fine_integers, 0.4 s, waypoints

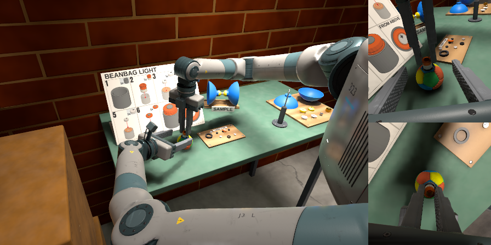R 512 -344 80, 0 0 -100, -91 41 0, 19. L 526 -299 78, -39 -87 -31, -91 41 0, 84. Base. Camera 376 406 616, 16 -82 -55, -98 -20 2
51167,-34420,8025,17021,-26404,-19,1875,52586,-29942,7824,10655,-16488,7699,8374,0,0,0

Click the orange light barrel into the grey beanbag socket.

51196,-34338,6208,16979,-26376,-60,1337,52544,-29969,7843,10589,-16542,7664,8374,0,4,-4
